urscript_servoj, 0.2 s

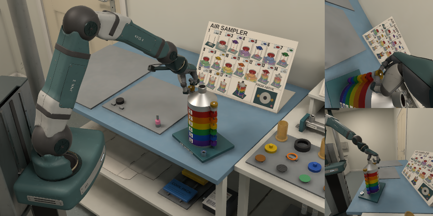R joints -56 21 109 11 -22, 379 473 201, 22 -7 -97, 29 96 0, 8, tips 19 31 105, 18 63 107, 6 43 70. Torso joints 670. Base. Camera 658 -908 1085, -23 80 -56, 97 24 -6
servoj([-0.9745, 0.3682, 1.9007, 0.1948, -0.3794])
rq_move(234)
set_thumb([0.019, 0.031, 0.105])
set_index([0.018, 0.063, 0.107])
set_middle([0.006, 0.043, 0.070])
set_torso([0.670])
set_base([0.000, 0.000, 0.0000])

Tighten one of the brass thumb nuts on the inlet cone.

servoj([-0.9693, 0.3724, 1.8892, 0.2128, -0.3068])
rq_move(255)
set_thumb([0.020, 0.054, 0.093])
set_index([0.023, 0.041, 0.093])
set_middle([0.006, 0.043, 0.068])
set_base([0.000, 0.000, -0.0001])
